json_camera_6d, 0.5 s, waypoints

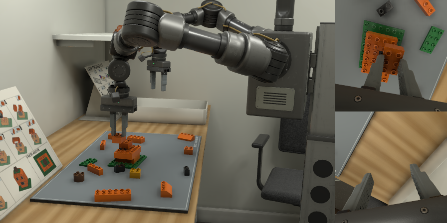R -42 -108 1838, -2 98 20, -65 -17 74, 61. L -161 69 1359, -3 98 20, -97 -8 23, 24. Base. Camera 1242, 2 -98 -20
{"right": {"position": [-0.042, -0.108, 1.838], "rotation": [-0.756, 0.116, -0.645, -0.655, -0.170, 0.737], "gripper": 0.061}, "left": {"position": [-0.161, 0.069, 1.359], "rotation": [-0.236, 0.191, -0.953, -0.971, -0.075, 0.225], "gripper": 0.024}, "base": [0.000, 0.000, 0.000]}

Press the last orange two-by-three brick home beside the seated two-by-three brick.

{"right": {"position": [-0.042, -0.107, 1.839], "rotation": [-0.756, 0.115, -0.645, -0.655, -0.170, 0.737], "gripper": 0.061}, "left": {"position": [-0.155, 0.071, 1.353], "rotation": [-0.237, 0.187, -0.954, -0.971, -0.070, 0.227], "gripper": 0.000}, "base": [0.000, 0.000, 0.000]}
